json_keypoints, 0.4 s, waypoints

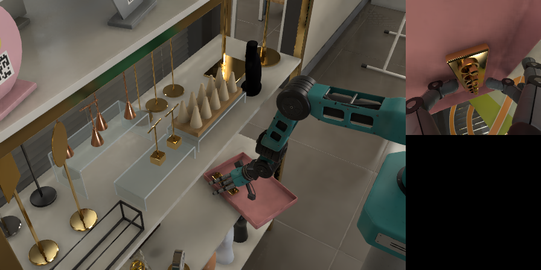R 614 15 16, 63 3 -78, 32 90 30, 32, tips 0 -26 108, 19 67 121, 0 21 110, -19 67 121. Camera 121 938 1196, 40 -62 -67, -84 -54 0
{"arm": {"points": [538.8, 11.2, 109.3, 605.5, -8.4, 8.0, 622.2, 38.8, 23.5], "thumb": [0.0, -25.8, 108.1], "index": [19.3, 67.0, 121.2], "middle": [0.0, 21.4, 109.8], "ring": [-19.3, 67.4, 121.1]}}

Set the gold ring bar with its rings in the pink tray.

{"arm": {"points": [538.6, 10.9, 109.2, 602.8, -15.8, 5.6, 624.7, 45.7, 25.8], "thumb": [0.0, -31.9, 108.1], "index": [19.3, 83.3, 110.6], "middle": [0.0, 30.7, 108.9], "ring": [-19.3, 85.4, 109.4]}}
